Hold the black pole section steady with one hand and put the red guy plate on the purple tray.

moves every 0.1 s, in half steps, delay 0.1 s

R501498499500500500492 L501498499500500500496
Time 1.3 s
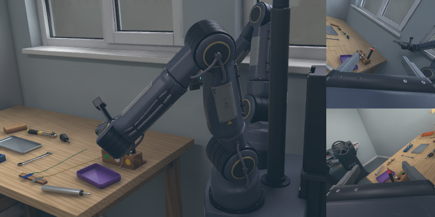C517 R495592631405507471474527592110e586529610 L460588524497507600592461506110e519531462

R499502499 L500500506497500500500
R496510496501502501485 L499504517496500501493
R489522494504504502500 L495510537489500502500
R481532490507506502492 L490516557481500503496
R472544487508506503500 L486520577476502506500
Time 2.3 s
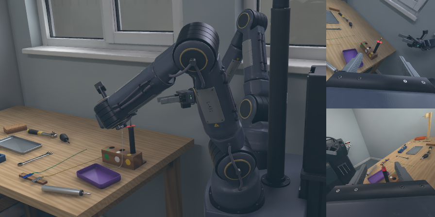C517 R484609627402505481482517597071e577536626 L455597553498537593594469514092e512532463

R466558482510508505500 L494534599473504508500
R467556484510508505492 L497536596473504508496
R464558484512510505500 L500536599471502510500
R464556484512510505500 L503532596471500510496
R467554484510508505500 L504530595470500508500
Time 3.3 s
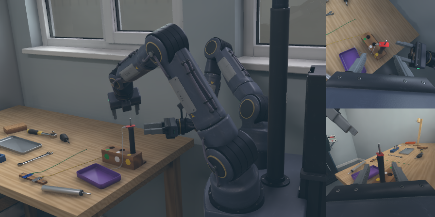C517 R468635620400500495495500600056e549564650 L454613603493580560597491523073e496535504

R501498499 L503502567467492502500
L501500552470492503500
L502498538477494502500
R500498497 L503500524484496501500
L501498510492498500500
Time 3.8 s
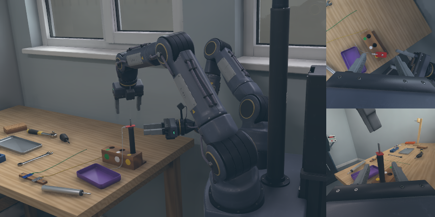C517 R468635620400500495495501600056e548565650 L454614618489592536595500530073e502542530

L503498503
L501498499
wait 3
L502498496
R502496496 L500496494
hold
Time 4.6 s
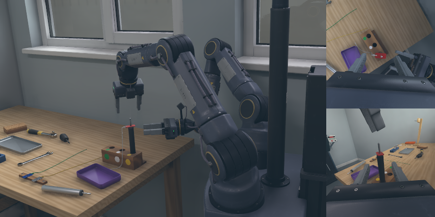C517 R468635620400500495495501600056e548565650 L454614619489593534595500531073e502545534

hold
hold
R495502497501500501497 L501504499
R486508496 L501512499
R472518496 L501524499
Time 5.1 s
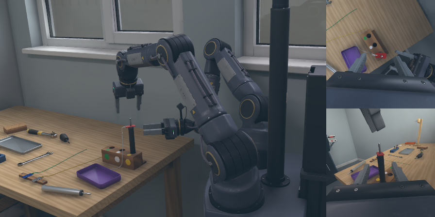C517 R467635620400500495495500600056e548565650 L454614619489593534595500531073e502544534

R461524495 L499532499500500500497
R452526494501502499489 L500540500500500500497
R447524494 L499546501500502500495
R453516496 L500544500
R465508497 L499538499
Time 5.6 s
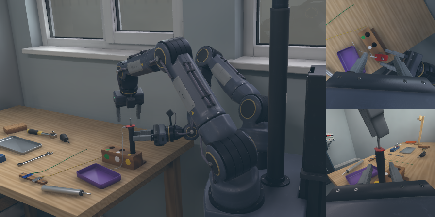C517 R457641619400500495495500600042e539572650 L454623620489593534595500530068e501547536

R478504496 L501530499
R486500496500500500468 L501522499
R495498497 L501516499
L502510496
L502504496
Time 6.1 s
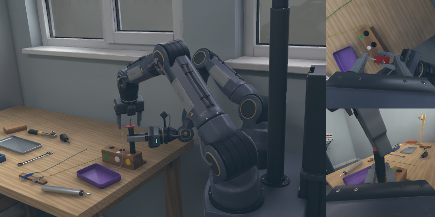C517 R450643619400500495495500600021e536574649 L453631620489593534595500530068e499549538

hold
hold
L501498499501500501469
hold
L500498497500500500500
R500498497 L500498497
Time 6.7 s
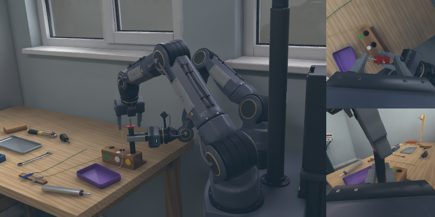C517 R451643619400500495495500600021e536574649 L453632620489593534595500530068e499549537

hold
hold
hold
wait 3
L502492496
L502484496
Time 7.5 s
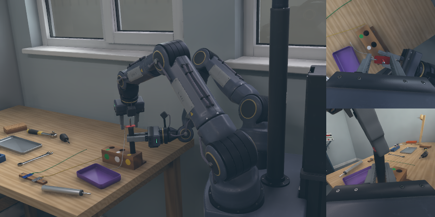C517 R450643619400500495495500600021e536574649 L453632620489593534595500530047e499549538

L501472499
L501462499
L500454497
L496448496
L484452491500496500500
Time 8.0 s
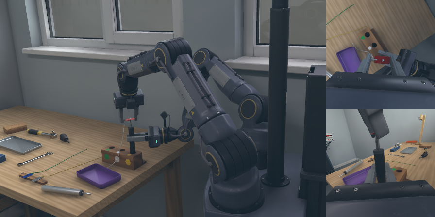C517 R451643619400500495495500600021e536575649 L453623620489593534595500530047e500547536

L467462487500492500500
L446480481500486500500
L429498475500482500500
L430522469501482501500
L434544465501482501500
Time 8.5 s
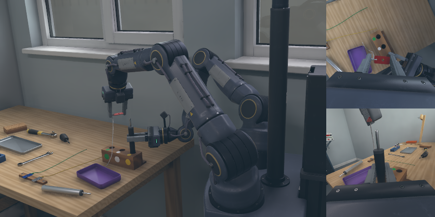C517 R450643619400500495495500600021e536574649 L441618616486594533592500540047e498548535

L445568463501484501500
L457584464500486500500e466524498
L463592461500486500500
L467590463501488501500e475528509
L465592461501488501500e481532517
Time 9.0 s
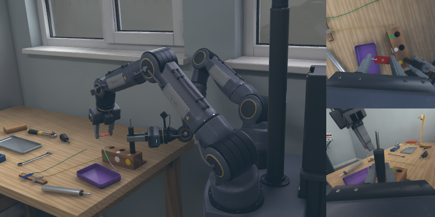C517 R450643619400500495495500600021e536574649 L428638607481593531586500552047e490554535

L467590463500488500500e476536516
L469582466500488500500e478538517
L473570470501490501500e482534516
L480550478501494501500e487528512
L487530485500496500500e487520506
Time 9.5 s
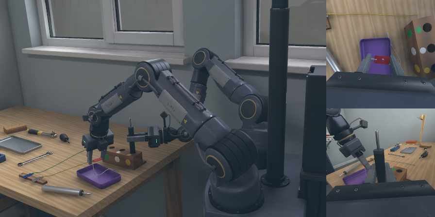C517 R450643619400500495495500600021e536574649 L420659599478593529580500560047e485562539

L496514493
hold
hold
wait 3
L501496499
hold
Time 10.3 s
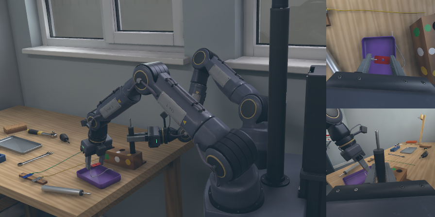C517 R450643619400500495495500600021e536574649 L419662598478593529580500561047e483564540

hold
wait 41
L500502500
L497508500
L494518503
L490524506
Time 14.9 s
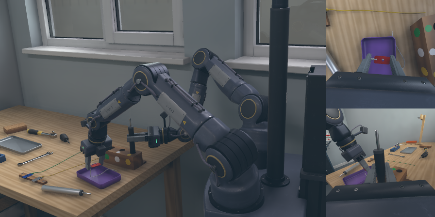C517 R450643619400500495495500600021e536574649 L419663598478593529580500561047e483565540

L488528508
L488528505
L491524505
L493518504
L496508501
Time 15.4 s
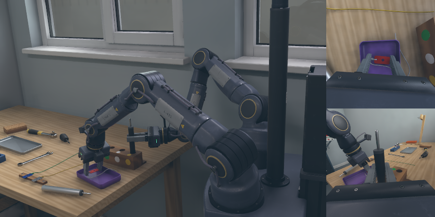C517 R450643619400500495495500600021e536574649 L415670600478593529580500561047e480572542

L499504499
hold
hold
hold
R501498499500500500521 L500500497500500500511
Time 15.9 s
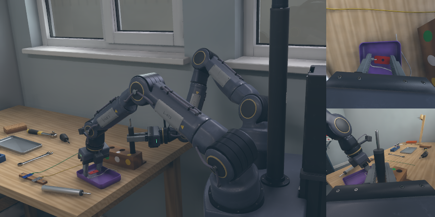C517 R450643619400500495495500600021e536574649 L415671601478593529580500561047e479573543

hold
hold
L501498499
hold
hold
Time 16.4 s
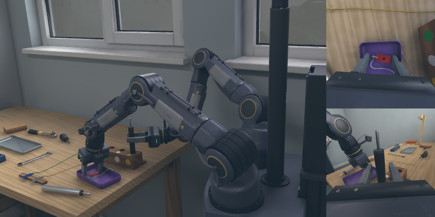C517 R450643619400500495495500600042e536574649 L415672601478593529579500561058e479574543

R503498497501500501511 L501494499
R511498498 L503488497
R523498498500500500512 L502474496501500501509
R537494499 L503458495
R547488498500500500513 L505440493500500500529
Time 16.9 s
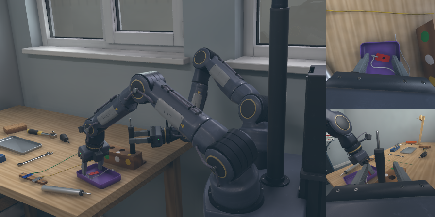C517 R454642619400500495495500600065e537574650 L415668600477593529580500561058e480572542

R557476500 L508422491
R557464500 L509412486500500500524
R554458500 L511410482
R541458498 L511422485
R531466499 L508438488
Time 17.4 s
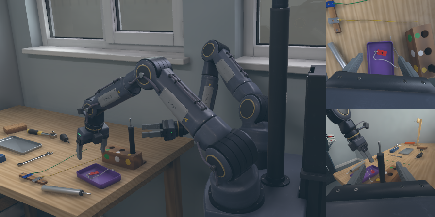C517 R466636620400500496496500600078e546566650 L417650598477593529579501561090e485560538

R517480498500500500503 L506462492
R509490498
L502496496
hold
R501498499
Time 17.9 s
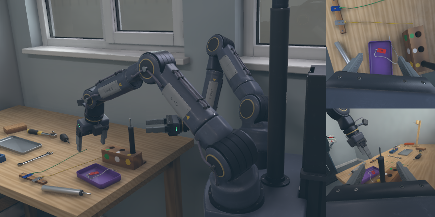C517 R470631620400500496496500600081e551561648 L418641597478593529579500561090e488555535

L501498499
hold
hold
hold
hold
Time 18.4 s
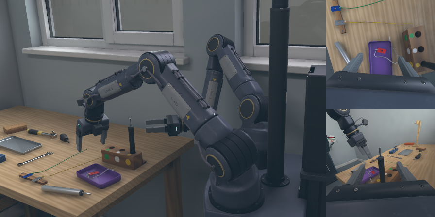C517 R470631620400500496496500600081e551561648 L418641597477593529579500561090e488555535

hold
hold
hold
hold
hold
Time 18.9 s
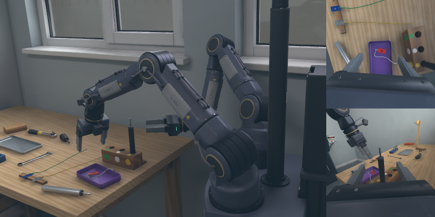C517 R470631620400500496496500600081e551561648 L418641597477593529579500561090e488555535

done
